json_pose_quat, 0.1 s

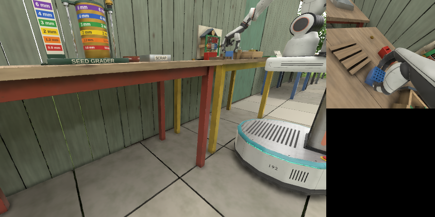R 520 -69 875, 0 1 -100, 97 25 0, 55, tips 22 28 177, 33 103 178, 9 104 178, -14 57 93, -30 56 84. Base. Camera -35 1263 807, 69 -64 -33, -68 -73 -2
{"arm": {"position": [0.520, -0.069, 0.875], "rotation": [0.002, -0.612, -0.791, -0.002], "gripper": 0.055, "thumb": [0.022, 0.028, 0.177], "index": [0.033, 0.103, 0.178], "middle": [0.009, 0.104, 0.178], "ring": [-0.014, 0.057, 0.093], "little": [-0.030, 0.056, 0.084]}, "base": [0.000, 0.000, 0.000]}

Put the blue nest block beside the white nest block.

{"arm": {"position": [0.520, -0.070, 0.877], "gripper": 0.038, "thumb": [0.024, 0.059, 0.170], "index": [0.032, 0.090, 0.175], "middle": [0.008, 0.090, 0.174], "ring": [-0.014, 0.057, 0.089], "little": [-0.029, 0.056, 0.081]}}
